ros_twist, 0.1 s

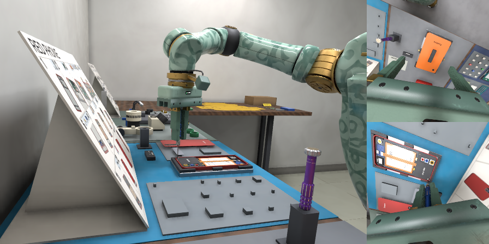R 559 -306 76, 0 0 -100, 92 39 0, 13. L 535 224 234, 0 0 -100, 0 100 0, 110. Base. Camera 807 268 221, -40 -90 -18, -91 40 5

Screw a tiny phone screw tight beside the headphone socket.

right_twist: {linear: {x: 0.000, y: 0.000, z: 0.000}, angular: {x: 0.01, y: 0.03, z: -1.80}}
right_gripper: {position: 0.000}
left_twist: {linear: {x: 0.000, y: 0.000, z: 0.000}, angular: {x: 0.00, y: 0.00, z: 0.00}}
left_gripper: {position: 0.110}
cmd_vel: {linear: {x: 0.000, y: 0.000}, angular: {z: 0.00}}
